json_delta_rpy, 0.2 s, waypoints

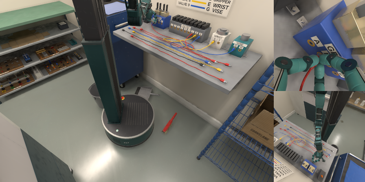R 247 503 937, 59 48 -65, 79 -48 38, 3, tips 0 -10 149, 7 4 152, -10 6 150. Base. Camera 162 -794 1391, -6 69 -72, 100 4 -3

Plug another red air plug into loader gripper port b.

{"arm": {"position": {"x": -1.7, "y": -2.2, "z": -1.0}, "rotation": {"roll": -0.2, "pitch": 0.1, "yaw": 0.0}, "grip": 0.00, "thumb": {"thumb_x": 0.0, "thumb_y": 5.0, "thumb_z": -3.0}, "index": {"index_x": -0.3, "index_y": -0.2, "index_z": -0.1}, "middle": {"middle_x": 9.0, "middle_y": -5.0, "middle_z": -5.0}}, "base": {"forward": -0.1, "left": 0.0, "turn_left": 0.0}}
